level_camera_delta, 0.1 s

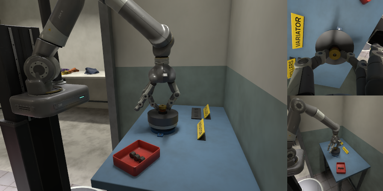R 71 246 742, 0 100 0, -100 0 3, 27, tips 0 -27 176, 30 108 170, 0 22 177, -30 94 176. Base. Camera 361, -1 26 97, 100 4 0

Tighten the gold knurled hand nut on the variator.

R499499500500492500502t500498500i500500500m500502500r500500500 B500500500
